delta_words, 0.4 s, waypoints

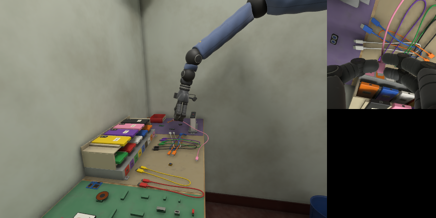R 63 284 898, -27 96 -4, 9 -1 -100, 6, tips 0 -16 158, 15 10 161, -15 15 161. Base. Camera 1200, -1 23 97, 100 5 0

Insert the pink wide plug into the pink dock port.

R left 61 down 73 away 9 tipaway 3 cw 15 tipright 5 close 6t500509495i500497499m500489494 B500500500
